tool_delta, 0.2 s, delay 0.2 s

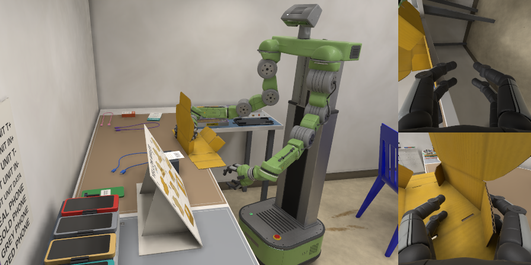R -68 635 1629, -25 25 -93, -97 -1 26, 72, tips 18 -44 147, 18 44 147, -18 44 147, -18 -44 146. L 165 711 1280, -56 50 66, 32 87 -38, 30, tips 19 23 147, 18 -23 147, -18 -23 147, -18 23 147. Base. Camera 1464, 1 35 93, 100 -3 0

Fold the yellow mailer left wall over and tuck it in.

R481496507500497496486t500498500i500494500m500497499r500501501 L491485518500497498504t500503500i500497500m500497500r500503500 B500500500
